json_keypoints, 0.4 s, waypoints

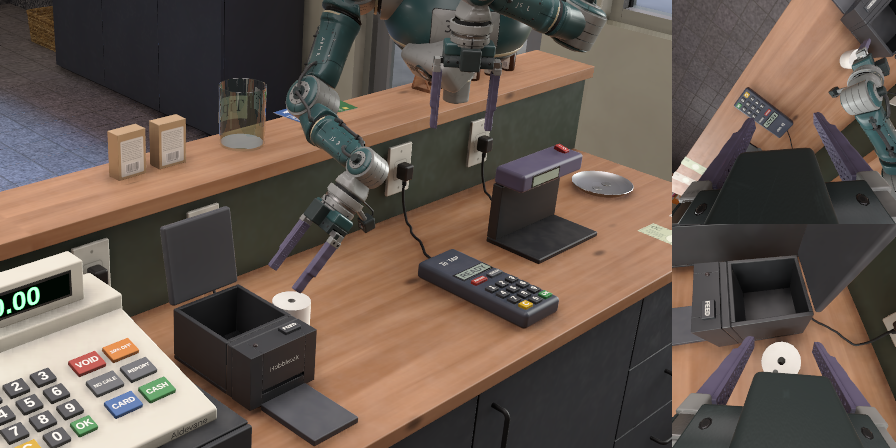R 418 -296 133, 32 -56 -76, -87 -50 0, 80. L 348 -17 402, 0 0 -100, 0 -100 0, 80. Camera 2033 -238 990, -91 1 -42, -1 100 5
{"right": {"points": [379.3, -229.1, 225.1, 461.3, -271.0, 133.3, 374.8, -321.1, 133.4]}, "left": {"points": [348.5, -17.5, 521.8, 348.5, -67.4, 401.8, 348.4, 32.6, 401.8]}}

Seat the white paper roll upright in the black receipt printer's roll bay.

{"right": {"points": [379.0, -229.0, 208.8, 460.9, -270.7, 117.0, 374.4, -320.9, 117.1]}, "left": {"points": [348.4, -17.3, 505.9, 348.5, -67.3, 385.9, 348.3, 32.7, 385.9]}}
